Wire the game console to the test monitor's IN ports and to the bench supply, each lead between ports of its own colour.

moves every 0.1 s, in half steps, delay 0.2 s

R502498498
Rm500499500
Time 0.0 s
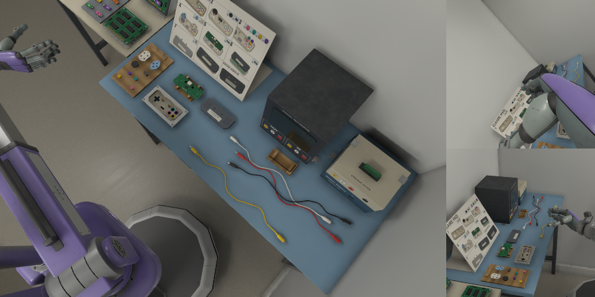C572 R372664383555508583583493445093t515490622i521603619m504605623r487605619l472601598e337669336

Ri498500500m500485501r500493502l500498501
Ri496500500m500461494r500464501l501481507
Ri495500500m501442477r501442485l504457503
Rm502448466r503438464l509439482
Rm502469470r504460461l509450468
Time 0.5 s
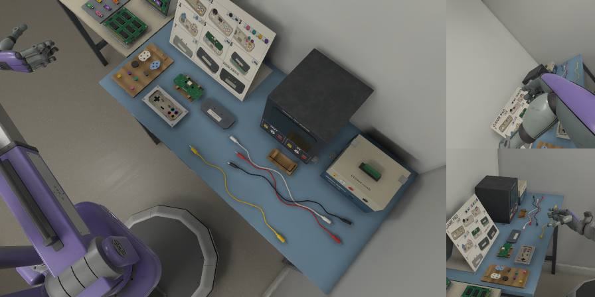C572 R372664383555508583583493445081t515490622i518603619m504568618r487572621l473583605e337669336

Ri499500500m501488483r503482471
Rm501496493r501495487l503492483
Rl502499495
Rr500500498l501499498 B497504500
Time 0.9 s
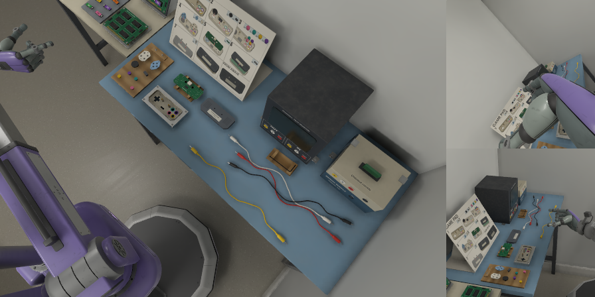C572 R372664383555508583583493445065t515490622i516603619m506537588r491532581l481533574e337669336

Rr500500498l501500498 B491512500
B483523500
B477530500
B476532500
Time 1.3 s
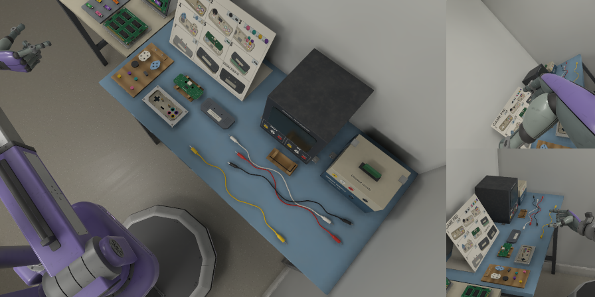C572 R367664383555508583583493445065t515490622i516603619m506536587r491532579l481532571e331669336

B480526500
B488516500
hold
hold
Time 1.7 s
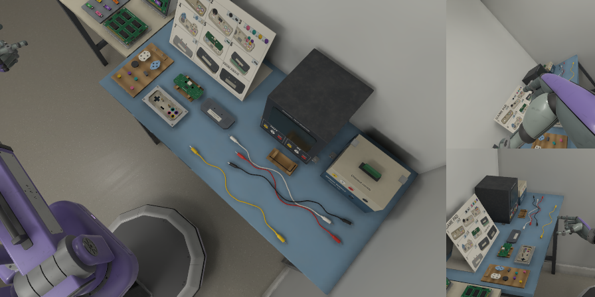C572 R352664383555508583583492445065t515490622i516603619m506536587r491532578l481533571e318669337

hold
hold
hold
hold
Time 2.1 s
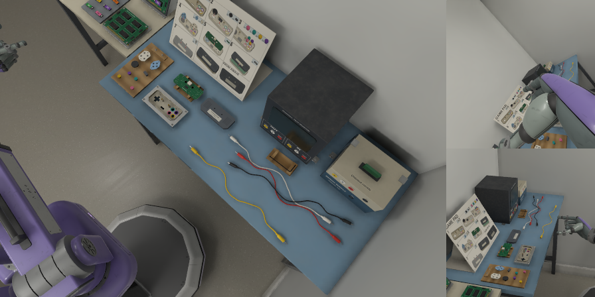C572 R353664383555508583583493445065t515490622i516603619m506536587r491532578l481533571e318669337

hold
R512502494t500502500i500499500
R526506487498500502500t500505500i500496501
R547514478494500502500t500509500i499493502
R567520469492502502500t500510500i499491503
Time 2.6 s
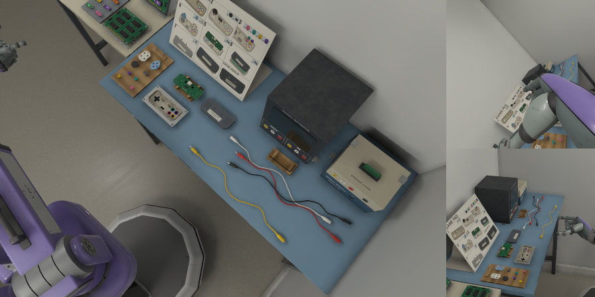C572 R354665383555508583583492445063t515491622i516602619m506536587r491532578l481533571e319669336

R587526461488502502500t500510499i499490501
R598530456488502504500t500511493i500490496
R604532456486504507500t500511487i500491492
R603534460486506507500t500509487i500491488
